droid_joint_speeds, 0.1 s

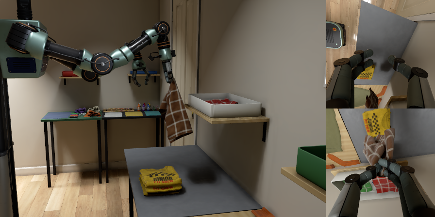R joints 66 -4 58 -4 -113 -78, 704 -203 1303, 20 -2 -98, 18 98 1, 0, tips 0 -6 146, 12 4 146, -12 5 147. L joints 53 0 74 1 -116 -172, 665 242 1244, 19 -1 -98, 97 14 19, 31, tips 0 24 145, 12 -23 147, -12 -23 146. Torso joints 930. Base. Camera 282 -1521 1413, 28 94 -18, 96 -28 1

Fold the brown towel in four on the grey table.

[0.01, 0.01, -0.02, 0.01, 0.01, 0.00, 1.00, 0.000, 0.000, 0.000, 0.000, 0.000, 0.000, 0.000, 0.000, 0.000, 0.01, -0.01, -0.02, -0.01, 0.01, 0.00, 0.76, 0.000, 0.000, 0.000, 0.000, 0.000, 0.000, 0.000, 0.000, 0.000, 0.000, -0.002, 0.234, 0.18]
